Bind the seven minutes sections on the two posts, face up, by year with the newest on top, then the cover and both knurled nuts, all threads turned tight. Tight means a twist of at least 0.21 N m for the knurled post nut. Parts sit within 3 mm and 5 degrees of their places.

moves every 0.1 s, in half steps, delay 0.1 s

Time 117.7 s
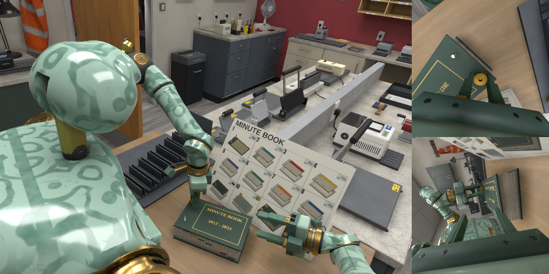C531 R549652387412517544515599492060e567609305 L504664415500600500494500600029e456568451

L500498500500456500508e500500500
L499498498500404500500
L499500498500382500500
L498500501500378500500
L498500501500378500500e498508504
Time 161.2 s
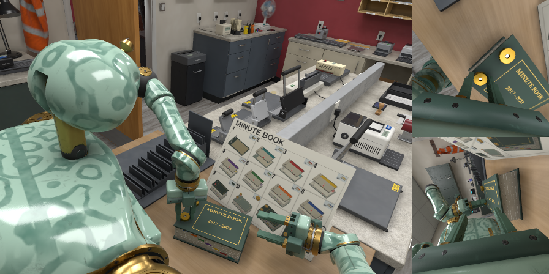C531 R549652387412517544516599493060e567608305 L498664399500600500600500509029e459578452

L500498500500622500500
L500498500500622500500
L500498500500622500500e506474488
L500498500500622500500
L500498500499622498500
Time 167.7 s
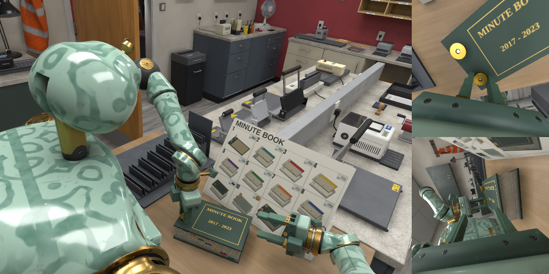C531 R549652387412517544516599493060e567609305 L498664399499600500526500403029e461571448

L500500500499612498500
L500500500500612500500
L500500500500612500500
L500500500500608500500
L500500500500584500500
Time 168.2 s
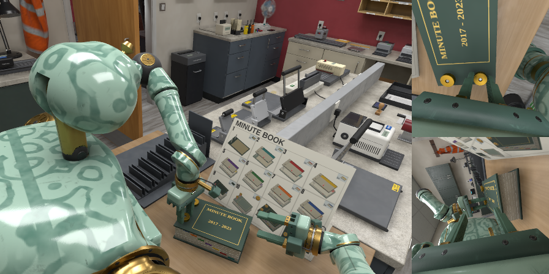C531 R549652387412517544516599493060e567609305 L498664399500600500431500427029e462566445

L500500500500556500500
L500500500498542501500
L500500500498540501500
L500500500500540500500
L500500500500538500500
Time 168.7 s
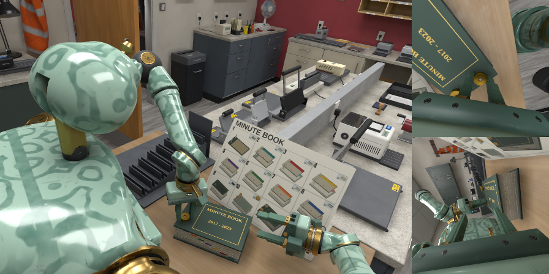C531 R549652387412517544516599493060e567609305 L498664399499600500404499473029e463564444

L500500500500530500500
L500500500500494500500
hold
hold
hold
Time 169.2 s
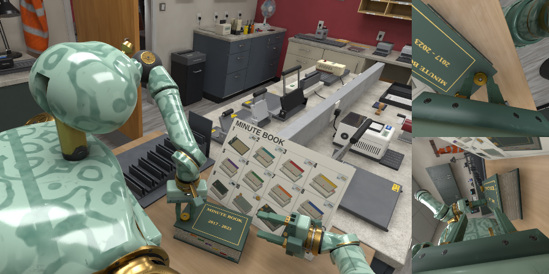C531 R549652387412517544516599493060e567609305 L498664399499600500401499485029e463564444

hold
L500500500500498500513
hold
L499500498500500500500
hold
L499496498
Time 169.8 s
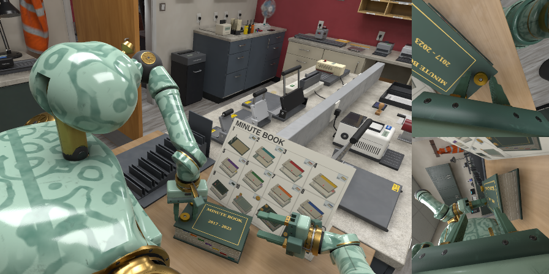C531 R549652387412517544515599493060e567609305 L498664399499600500401499485041e463564444

L500490500500494500500
L500482503500488500500
L504472515500480500500
L512468529500476500500
L521478554502472499500
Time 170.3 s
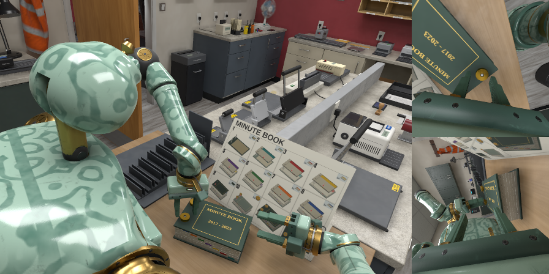C531 R549652387412517544515599493060e567609305 L499660401499600500403499474041e461562445

L529494571502474499500
L524512562500478500500
L516526541500484500500
L507528520e501528512
L501522504502498499500e503530510
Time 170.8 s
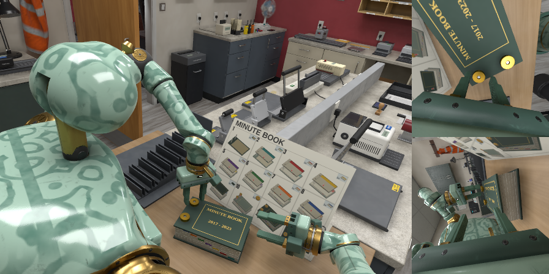C531 R549652387412517544516599492060e567609305 L504662415500600500410499456041e455565450

L499512498e499516508
hold
hold
hold
L500500500500518500460
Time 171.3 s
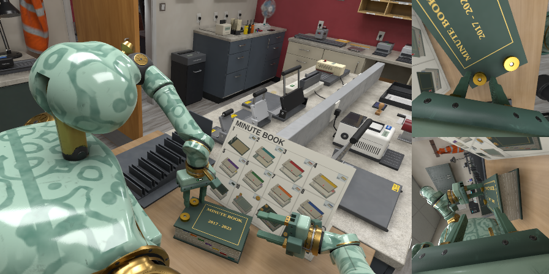C531 R549652387412517544516599493060e567609305 L504664415500600500410500456041e455568451

L500500500500538500460
L500498500500548500470
L499498498500548500500
L499498498500536500500
L500500500500524500500
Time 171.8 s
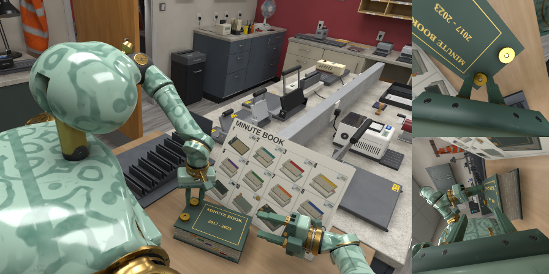C531 R549652387412517544515599492060e567609305 L504664415500600500401500488029e456568451

L500500500500518500500
L500500500500516500500
L500500500500518500500
L500500500500518500500
L500500500500516500500
